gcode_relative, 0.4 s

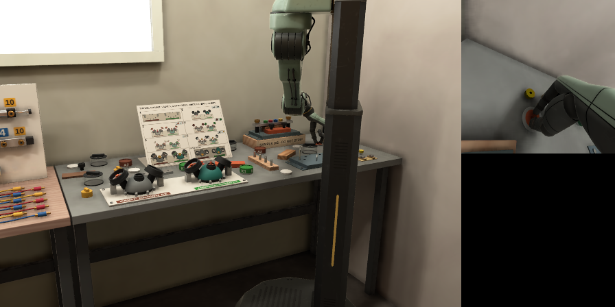R -29 -707 16, 0 0 -100, -96 -28 0, 1, tips 20 40 149, 22 68 151, 8 52 89, -13 49 79. Base. Camera -72 1547 568, 22 -94 -27, -97 -23 0

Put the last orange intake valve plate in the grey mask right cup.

G91 G1 X-0.1 Y0.3 Z12.9 A0.0 B0.0 C0.0 S0.0
M100 (thumb) 0.7 5.3 -1.0
M100 (index) 0.8 -3.8 -1.2
M100 (middle) 0.1 -0.6 -5.7
M100 (ring) 0.0 0.1 -5.4
